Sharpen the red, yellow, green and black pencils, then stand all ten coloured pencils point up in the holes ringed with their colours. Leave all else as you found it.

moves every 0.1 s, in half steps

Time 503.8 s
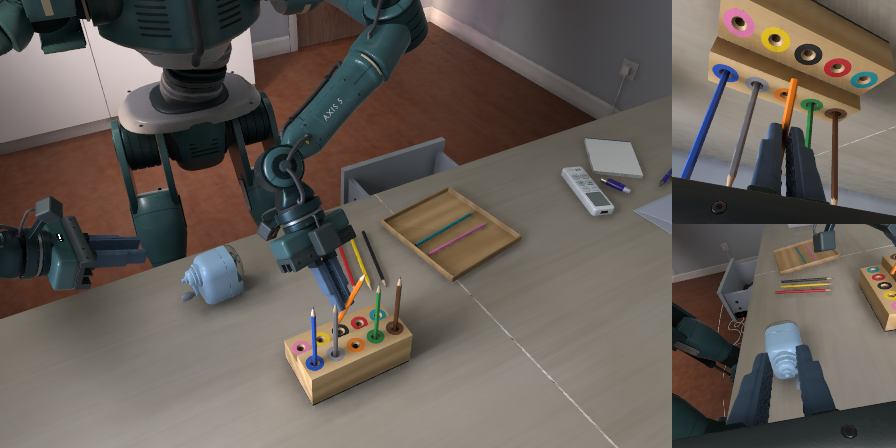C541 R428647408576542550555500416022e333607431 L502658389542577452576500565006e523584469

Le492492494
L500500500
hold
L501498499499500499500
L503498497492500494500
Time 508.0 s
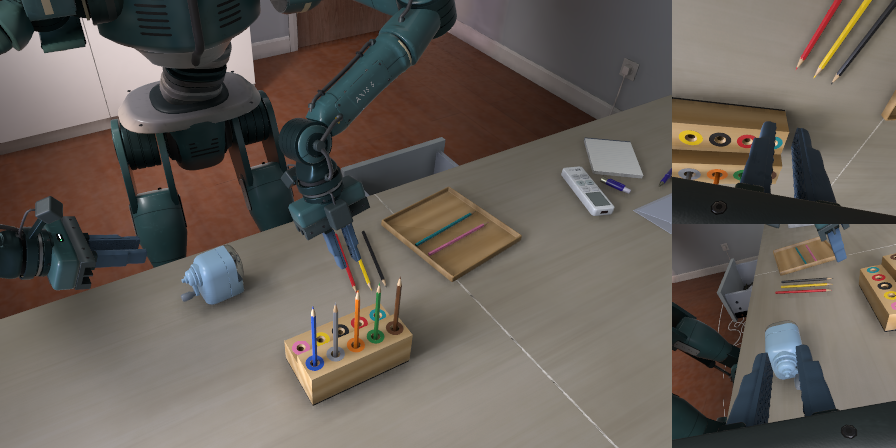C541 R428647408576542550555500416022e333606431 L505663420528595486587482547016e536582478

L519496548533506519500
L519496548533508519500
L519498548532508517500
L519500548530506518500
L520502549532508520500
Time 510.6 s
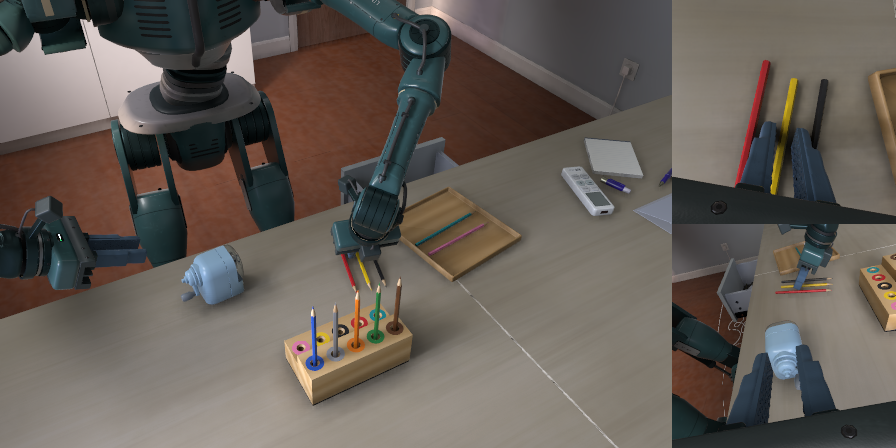C541 R428646408576542550555500416022e333607431 L509687450489587549597500523016e538601484

L500506500500500500484
hold
hold
hold
hold
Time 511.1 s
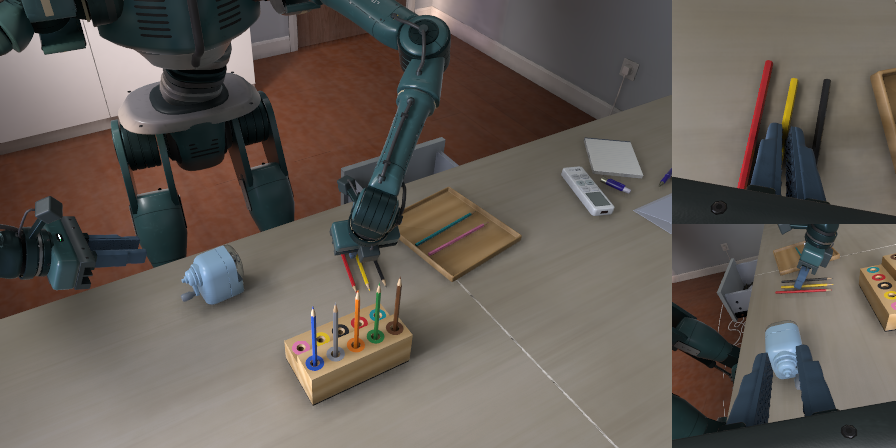C541 R428647408576542550555500416022e333607431 L508687450488587549597500523006e537602484

hold
L503506503
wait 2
L503492503
L501476501499500499500
L496466490493500498500
L491466478486500497500
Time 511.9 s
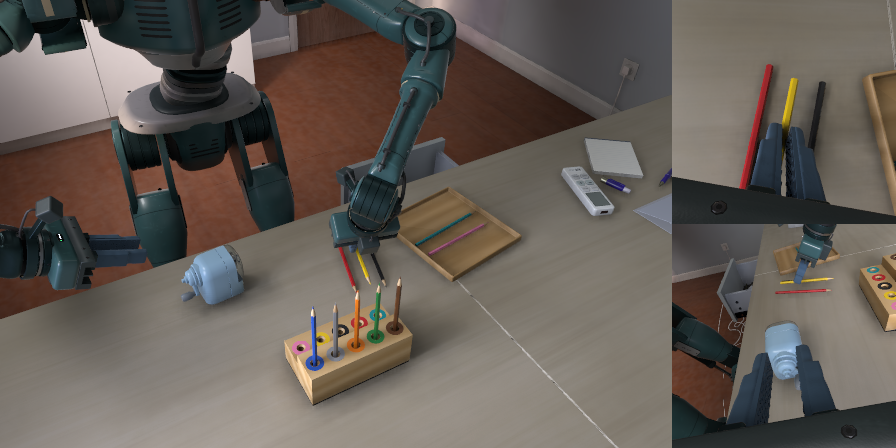C541 R428647408576542550555500416022e333607431 L508682449490589545597500523006e539599485

L485470465478498493500
L481472455471498489500
L480474451468498489500
L478476449466496490500e502470496
L480478448466496490500
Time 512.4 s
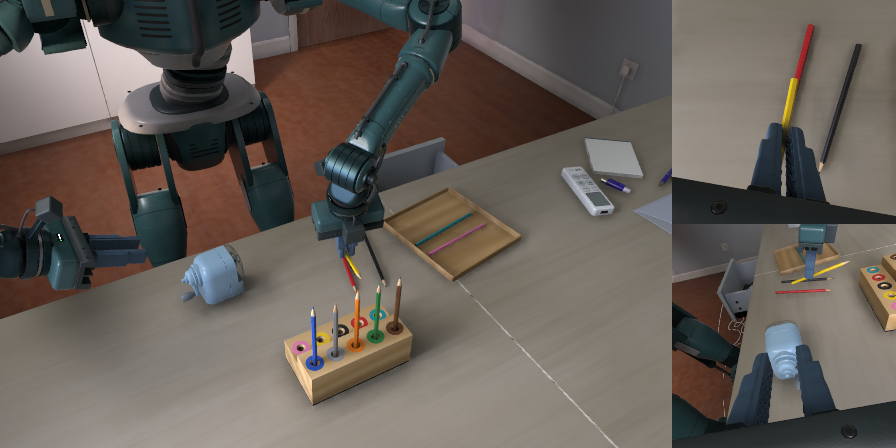C541 R428647408576542550555500416022e333607431 L503675436498598518596497526006e541591485

L480478448466498490500
L478478447465498488500
L478478447465496488500
L478478447466496490500
L481480447466498490500
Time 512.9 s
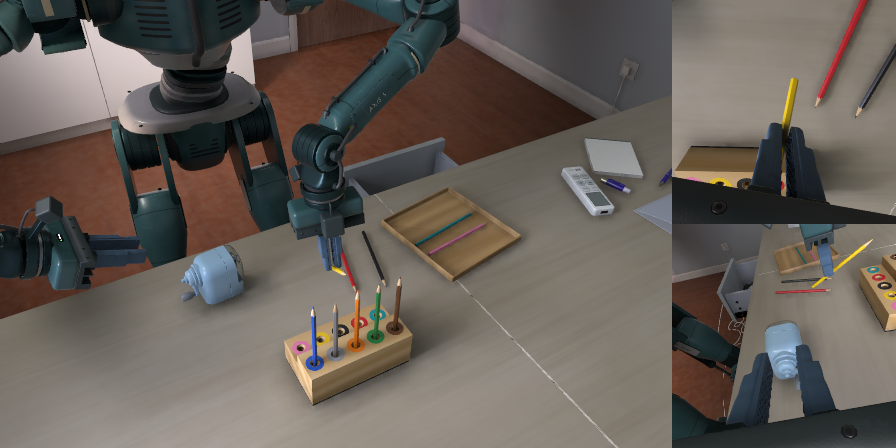C541 R428647408576542550555500416022e333607431 L497669421509599486595496531006e539587482

L480480445465498491500e487488485
Re500504503 L481480444465498491500e482488484
L481478444466498490500
L481480444466498490500
L484486444465498491500
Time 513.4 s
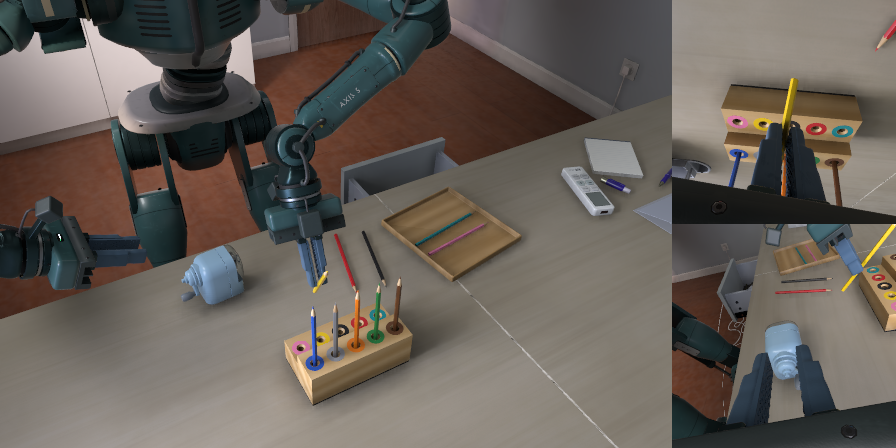C541 R428647408576542550555500416022e333607431 L492663406518587455594498534006e534585477

L488486446466498493500
L494492454472498493500
L499498466479500495500
L501500483
L502500496497500500500
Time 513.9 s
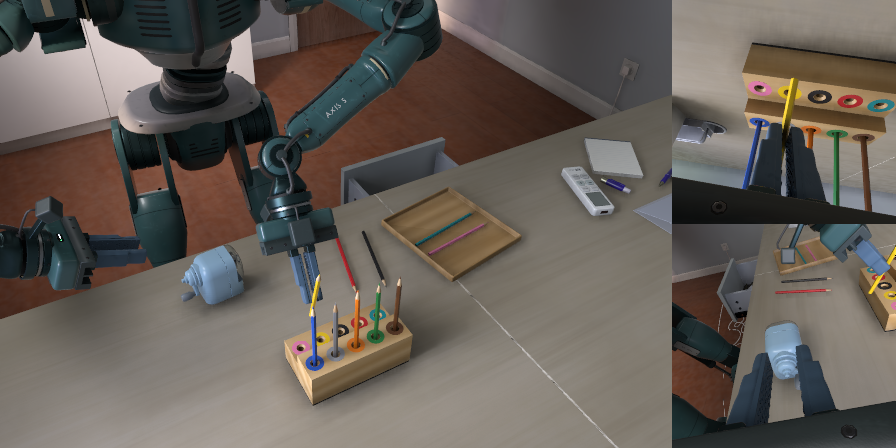C541 R428647408576542550555500416022e333607431 L491662396522577440594500535006e530589474

hold
hold
L502498496492500497500e499498499
L503498492482500492500
L505498487476500489500
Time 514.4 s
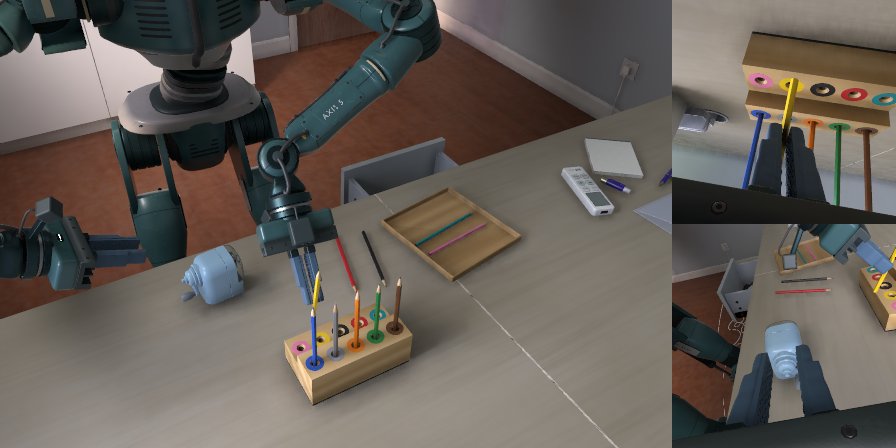C541 R428647408576542550555500416022e333607431 L492662395525570433593500535006e530589474

L506500486471500489500
L506504486469500487500
L505508487474500489500e489528497
L502512490482500492500e489520497
L503516492492500497500e494514500
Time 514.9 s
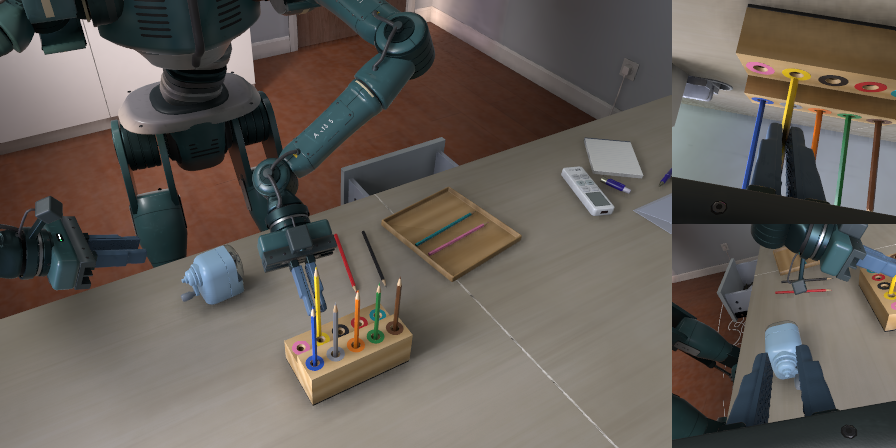C541 R428646408576542550555500416022e333607431 L493664392531551420593500536006e528597474

L503518497497500500500
L501518499
L500522500
L500528500
L500534500
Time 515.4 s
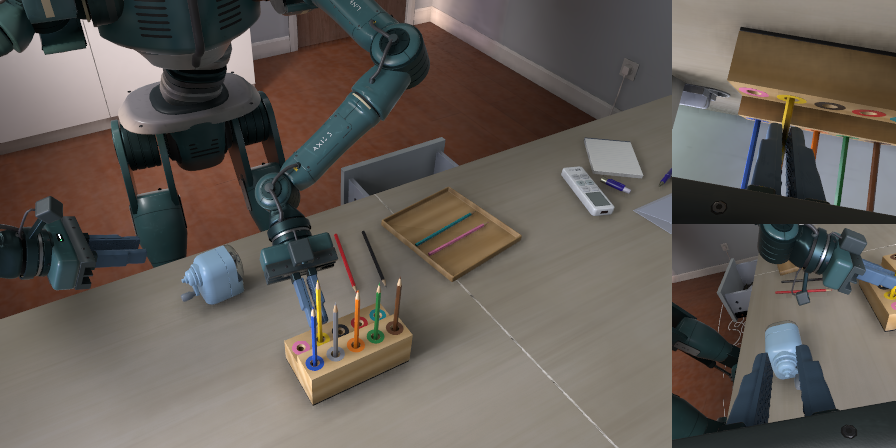C541 R428647408576542550555500416022e333607431 L493670391531550419593500536006e526601474

L500534500
L499520501e492508497
L499506501
L500500500
hold
L500500500500500500510
